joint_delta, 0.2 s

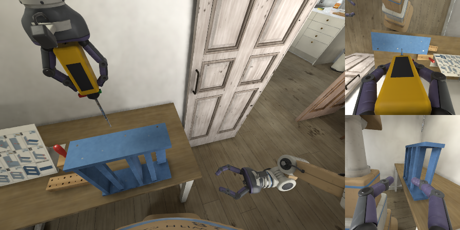R joints 27 42 -67 54 -64 71 68, 249 -185 251, -1 100 0, 100 1 3, 39, tips 0 -27 146, 0 28 146. L joints 145 12 -120 85 -83 55 82, 371 199 616, -2 0 -100, -34 94 1, 35, tips 0 25 145, 0 -26 146. Torso joints 746. Base. Camera 90 9 814, 66 -3 -75, -3 -100 1

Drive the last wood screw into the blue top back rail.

R499503498501500502498499i500500500 L503497503502498502503485t500462480i500552467 B520460468
